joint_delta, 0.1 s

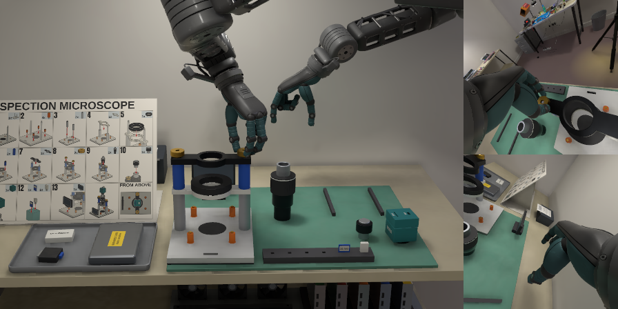R joints 30 49 -69 107 20 -46 45, 458 -149 198, 0 0 -100, 91 42 0, 54, tips 15 -1 124, 15 94 125, 6 43 74, -10 41 66. L joints 60 27 -93 81 93 -94 -132, 389 133 216, 0 0 -100, 99 -11 0, 19, tips 19 -29 124, 24 -63 125, 5 -63 125, -10 -43 56. Torso joints 627. Base. Camera -452 1187 701, 60 -72 -35, -77 -64 -1

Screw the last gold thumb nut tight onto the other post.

R500501500500500500500501t500499500m500500500r500500500 L503492494499492491482485t489471488i498515495m500513494r500500500 B500500500
